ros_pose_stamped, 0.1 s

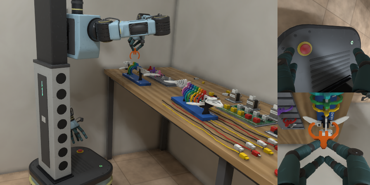R 456 -32 966, 19 53 -83, -94 33 0, 9, tips 18 -13 131, 19 13 131, -19 8 129, -19 -6 129. L 126 108 345, 19 -50 -85, -5 -87 50, 112, tips 19 66 131, 19 -66 131, -19 -66 131, -19 66 131. Base. Camera -764 -1355 1173, 67 69 -27, 73 -68 5
right_pose: {position: {x: 0.4559, y: -0.0320, z: 0.9661}, orientation: {x: -0.553, y: 0.779, z: 0.169, w: 0.242}}
right_gripper: {position: 0.0091}
right_thumb: {thumb_x: 0.0184, thumb_y: -0.0127, thumb_z: 0.1308}
right_index: {index_x: 0.0186, index_y: 0.0126, index_z: 0.1311}
right_middle: {middle_x: -0.0186, middle_y: 0.0083, middle_z: 0.1293}
right_ring: {ring_x: -0.0186, ring_y: -0.0059, ring_z: 0.1294}
left_pose: {position: {x: 0.1260, y: 0.1080, z: 0.3447}, orientation: {x: 0.961, y: 0.000, z: 0.101, w: 0.258}}
left_gripper: {position: 0.1117}
left_thumb: {thumb_x: 0.0186, thumb_y: 0.0661, thumb_z: 0.1310}
left_index: {index_x: 0.0186, index_y: -0.0661, index_z: 0.1310}
left_middle: {middle_x: -0.0186, middle_y: -0.0661, middle_z: 0.1310}
left_ring: {ring_x: -0.0186, ring_y: 0.0661, ring_z: 0.1310}
base: {forward: 0.0000, left: 0.0000, turn_left: 0.000}

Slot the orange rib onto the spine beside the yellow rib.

right_pose: {position: {x: 0.4515, y: -0.0215, z: 0.9248}, orientation: {x: -0.553, y: 0.778, z: 0.172, w: 0.243}}
right_gripper: {position: 0.0000}
right_thumb: {thumb_x: 0.0184, thumb_y: -0.0093, thumb_z: 0.1290}
right_index: {index_x: 0.0186, index_y: 0.0065, index_z: 0.1284}
right_middle: {middle_x: -0.0186, middle_y: 0.0068, middle_z: 0.1285}
right_ring: {ring_x: -0.0186, ring_y: -0.0045, ring_z: 0.1290}
left_pose: {position: {x: 0.1261, y: 0.1075, z: 0.3448}, orientation: {x: 0.961, y: 0.000, z: 0.101, w: 0.257}}
base: {forward: -0.0001, left: 0.0000, turn_left: 0.000}
